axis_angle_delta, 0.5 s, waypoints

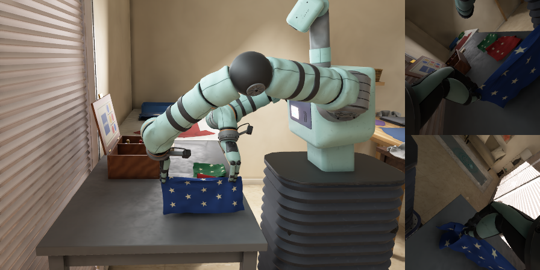R 340 103 120, 0 -13 -99, 0 99 -13, 0, tips 12 32 105, 18 42 105, 4 42 105. L 550 102 120, 0 -12 -99, 1 99 -12, 0, tips 13 -31 105, 19 -43 106, 6 -40 105. Base. Camera 520 1014 478, -9 -97 -24, -100 8 3

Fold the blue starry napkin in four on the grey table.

right position: -0.1 4.4 -1.5; rotation: -1.00 0.00 -0.02 6.9; thumb: 0.3 2.1 -0.9; index: -0.2 -1.3 -0.6; middle: -0.1 -0.6 -0.3
left position: 0.0 4.4 -1.5; rotation: -1.00 0.01 0.01 6.9; thumb: 0.2 -2.0 -0.8; index: -0.3 1.3 -0.6; middle: -0.2 0.6 -0.4
base: 0.0 0.0 0.0
